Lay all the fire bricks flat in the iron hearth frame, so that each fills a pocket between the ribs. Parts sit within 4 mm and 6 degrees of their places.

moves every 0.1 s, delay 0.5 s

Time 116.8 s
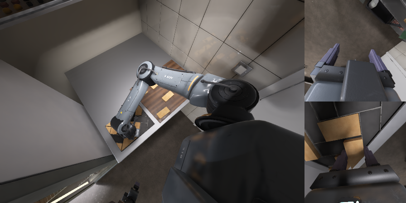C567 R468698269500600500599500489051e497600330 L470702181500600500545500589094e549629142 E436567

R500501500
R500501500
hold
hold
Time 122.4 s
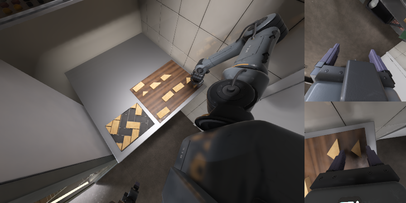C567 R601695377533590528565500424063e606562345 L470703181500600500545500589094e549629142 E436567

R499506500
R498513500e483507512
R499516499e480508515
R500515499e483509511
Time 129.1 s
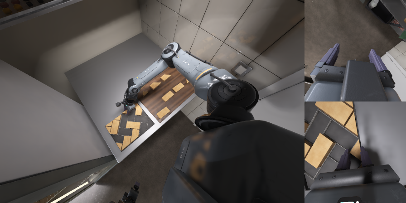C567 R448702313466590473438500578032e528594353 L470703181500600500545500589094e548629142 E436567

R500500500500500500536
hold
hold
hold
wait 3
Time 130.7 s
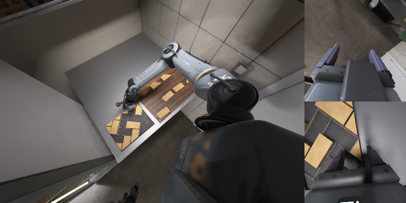C567 R448702314466590473438500578068e529593354 L470703181500600500545500589094e549629142 E436567

R521500565510496489500
R521500564510497490500
R519501559509497490500
R516501548508497492500e488492497
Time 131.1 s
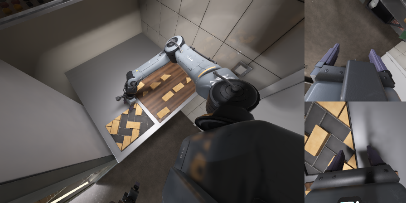C567 R452695327473594478436500577068e531587356 L470703181500600500545500589094e549629142 E436567

R511500536506498494500e489495497
R507501522504499496500
R504501510502500498500
R501500503
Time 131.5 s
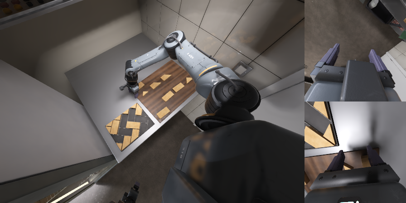C567 R461695351488599489433500574068e530583357 L470703181500600500545500589094e549629142 E436567

R500500501501500500500
hold
hold
hold
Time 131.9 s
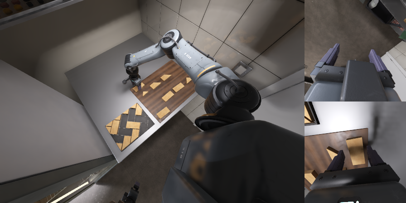C567 R467695370499600498430500572068e526581356 L470703181500600500545500589094e549629142 E436567

R499507499
R498514498
R498517498
R499515499
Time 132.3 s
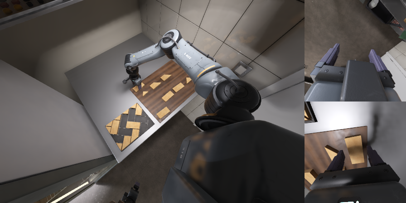C567 R468695372500600500430500572068e525581356 L470703181500600500545500589094e549629142 E436567

R500508500
hold
R500500501
hold
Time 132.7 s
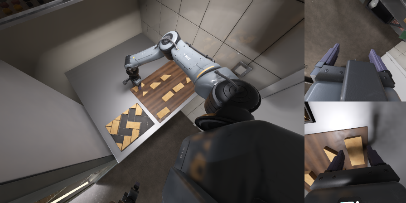C567 R468698371500600500430500572068e524583355 L470703181500600500545500589094e549629142 E436567

R500500500500500500474
hold
hold
hold
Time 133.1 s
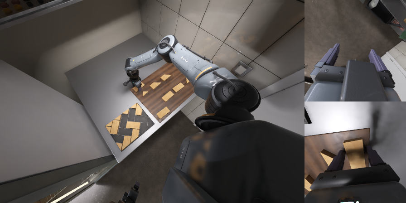C567 R467702371500600500430500572068e522585354 L470703181500600500545500589094e549629142 E436567

hold
hold
hold
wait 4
R500498500
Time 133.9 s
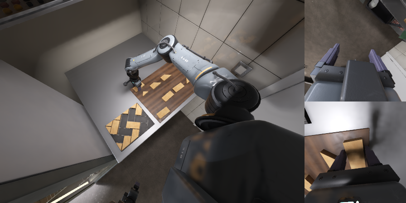C567 R467702371500600500430500572057e522585354 L470703181500600500545500589094e549629142 E436567

R500494500
R500486498500499500500
R499479494500498500500
R498478484500495500500
R496483473500492500500
R494491459500488499500
R493496449500485499500
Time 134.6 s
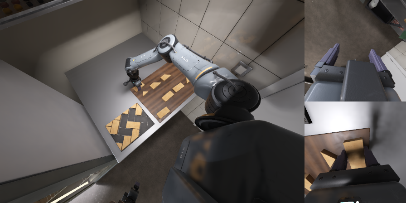C567 R468702371500600500430500572051e523585354 L470703181500600500545500589094e549629142 E436567

R492499442500483500500
R492500440500482500500
R492500439499482500500
R491501440499482500500e475503487
